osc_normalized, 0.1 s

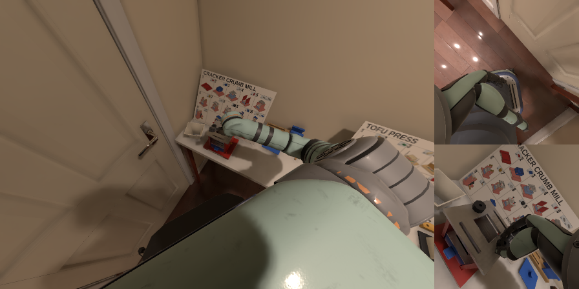R 404 -295 994, 0 1 -100, 76 -65 -1, 19, tips 13 23 104, 18 54 106, 3 55 106. L 161 205 618, 53 -68 -51, 27 -43 86, 81, tips 13 10 103, 18 -89 104, 3 -90 105. Base. Head -29 57. Camera 54 -33 1562, 47 -26 -84, -48 -88 0

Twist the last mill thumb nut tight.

[-0.003, -0.005, 0.001, -0.006, -0.004, 0.024, 0.49, 0.002, -0.007, 0.002, 0.001, 0.010, 0.001, -0.001, 0.012, 0.001, 0.000, 0.000, 0.000, 0.000, 0.000, 0.000, -1.00, 0.000, 0.000, 0.000, 0.000, 0.000, 0.000, 0.000, 0.000, 0.000, 0.000, 0.000, 0.000, 0.000, 0.000]
